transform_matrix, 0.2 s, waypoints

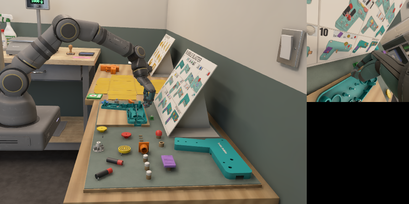R 555 100 62, -7 5 -100, 51 -86 -8, 0, tips 13 30 104, 14 48 105, 5 37 55. Base. Camera 451 -1063 442, 10 95 -30, 99 -9 5
matrix: 0.855 0.513 -0.074 0.555 0.516 -0.855 0.047 0.100 -0.039 -0.078 -0.996 0.062; gripper: 0.000; thumb: 0.013 0.030 0.104; index: 0.014 0.048 0.105; middle: 0.005 0.037 0.055
base: 0.000 0.000 0.000

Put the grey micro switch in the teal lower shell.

matrix: 0.506 0.845 -0.173 0.522 0.859 -0.512 0.014 0.115 -0.076 -0.156 -0.985 0.065; thumb: 0.014 0.042 0.100; index: 0.015 0.037 0.101; middle: 0.005 0.037 0.054
